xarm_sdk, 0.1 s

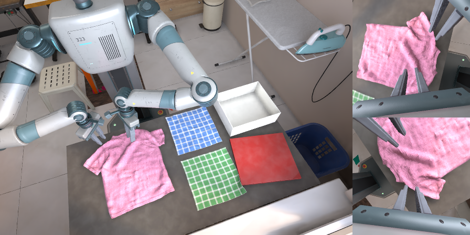R 362 -153 94, 2 1 -100, 79 -61 1, 25. L 404 3 108, 20 -17 -97, -90 -41 -11, 25. Base. Camera 948 153 1048, -53 9 -85, 28 96 -7
right.set_servo_cartesian([361.5, -152.5, 93.6, 179.4, -1.5, 52.6])
right.set_gripper_position(165)
left.set_servo_cartesian([403.6, 2.6, 107.6, -173.4, -13.6, -67.1])
left.set_gripper_position(167)
base.move(0.0, 0.0, 0.0)

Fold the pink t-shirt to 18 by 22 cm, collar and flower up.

right.set_servo_cartesian([373.7, -168.9, 103.8, 179.8, -1.1, 46.5])
left.set_servo_cartesian([441.6, -4.8, 122.1, -175.4, -15.1, -58.2])
